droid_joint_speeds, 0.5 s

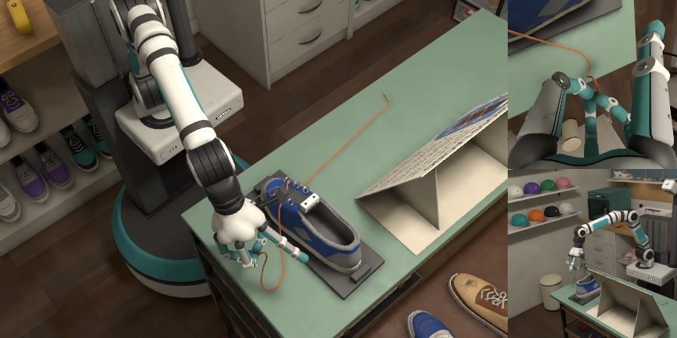R joints 17 16 85 6 60 55, 662 -158 117, 34 0 -94, 25 -96 9, 1, tips 0 -11 132, 101 -33 139, 6 6 134, -6 2 132, -101 -33 139. Torso joints 454. Base. Camera 1087 -420 1114, -48 33 -81, 66 75 -8

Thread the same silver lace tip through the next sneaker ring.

[0.02, -0.15, 0.40, -0.12, 0.14, 0.53, 1.00, 0.000, 0.004, -0.001, -0.002, -0.001, 0.001, 0.000, 0.000, 0.000, 0.000, -0.003, -0.002, 0.008, 0.002, 0.005, 0.000, 0.000, 0.000, 0.000]
